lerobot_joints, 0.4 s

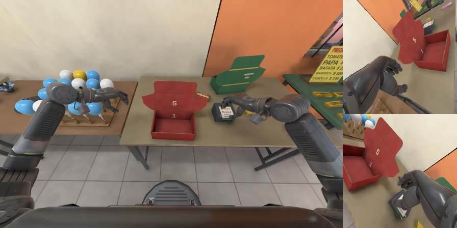R joints 12 54 -2 126 61 -66 4, 430 -265 214, 22 11 -97, 85 47 25, 42, tips 15 18 124, 21 75 125, 4 75 126, -13 76 121, -28 78 109. L joints 26 50 -11 111 77 -70 -20, 463 255 212, 17 -18 -97, -66 71 -24, 42, tips 15 -18 125, 21 -75 125, 4 -75 125, -12 -76 122, -28 -78 109. Torso joints 325. Base. Head 0 50. Camera 74 7 633, 63 0 -78, 0 -100 0
{"right_j1.pos": 11.6, "right_j2.pos": 54.4, "right_j3.pos": -1.6, "right_j4.pos": 125.5, "right_j5.pos": 61.3, "right_j6.pos": -66.2, "right_j7.pos": 4.1, "right_grip.pos": 43, "right_thumb_x.pos": 15.1, "right_thumb_y.pos": 18.3, "right_thumb_z.pos": 124.4, "right_index_x.pos": 20.8, "right_index_y.pos": 75.0, "right_index_z.pos": 125.3, "right_middle_x.pos": 4.1, "right_middle_y.pos": 75.0, "right_middle_z.pos": 125.6, "right_ring_x.pos": -12.5, "right_ring_y.pos": 75.6, "right_ring_z.pos": 121.2, "right_little_x.pos": -27.8, "right_little_y.pos": 77.9, "right_little_z.pos": 109.1, "left_j1.pos": 26.2, "left_j2.pos": 50.1, "left_j3.pos": -10.9, "left_j4.pos": 111.0, "left_j5.pos": 76.9, "left_j6.pos": -70.2, "left_j7.pos": -19.7, "left_grip.pos": 44, "left_thumb_x.pos": 15.2, "left_thumb_y.pos": -18.4, "left_thumb_z.pos": 124.6, "left_index_x.pos": 21.1, "left_index_y.pos": -75.5, "left_index_z.pos": 125.4, "left_middle_x.pos": 3.9, "left_middle_y.pos": -75.3, "left_middle_z.pos": 125.3, "left_ring_x.pos": -12.2, "left_ring_y.pos": -75.9, "left_ring_z.pos": 121.9, "left_little_x.pos": -27.7, "left_little_y.pos": -77.9, "left_little_z.pos": 109.4, "t1.pos": 325.2, "forward.pos": 0.0, "left.pos": 0.0, "turn_left.pos": 0.0, "pan.pos": 0.0, "tilt.pos": 50.0}

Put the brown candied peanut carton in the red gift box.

{"right_j1.pos": 11.9, "right_j2.pos": 54.3, "right_j3.pos": -1.9, "right_j4.pos": 125.6, "right_j5.pos": 61.2, "right_j6.pos": -66.4, "right_j7.pos": 4.2, "right_grip.pos": 44, "right_thumb_x.pos": 15.3, "right_thumb_y.pos": 18.2, "right_thumb_z.pos": 124.4, "right_index_x.pos": 20.8, "right_index_y.pos": 75.1, "right_index_z.pos": 125.3, "right_middle_x.pos": 4.1, "right_middle_y.pos": 74.9, "right_middle_z.pos": 125.6, "right_ring_x.pos": -12.6, "right_ring_y.pos": 75.3, "right_ring_z.pos": 121.2, "right_little_x.pos": -27.7, "right_little_y.pos": 77.8, "right_little_z.pos": 109.1, "left_j1.pos": 26.0, "left_j2.pos": 50.1, "left_j3.pos": -10.7, "left_j4.pos": 110.9, "left_j5.pos": 77.1, "left_j6.pos": -70.1, "left_j7.pos": -19.9, "left_grip.pos": 44, "left_thumb_x.pos": 15.3, "left_thumb_y.pos": -18.2, "left_thumb_z.pos": 124.7, "left_index_x.pos": 20.8, "left_index_y.pos": -75.9, "left_index_z.pos": 125.4, "left_middle_x.pos": 3.9, "left_middle_y.pos": -75.2, "left_middle_z.pos": 125.3, "left_ring_x.pos": -12.2, "left_ring_y.pos": -75.7, "left_ring_z.pos": 121.8, "left_little_x.pos": -27.6, "left_little_y.pos": -77.7, "left_little_z.pos": 109.4, "t1.pos": 325.2, "forward.pos": 36.5, "left.pos": -78.1, "turn_left.pos": 10.2, "pan.pos": 0.0, "tilt.pos": 49.9}
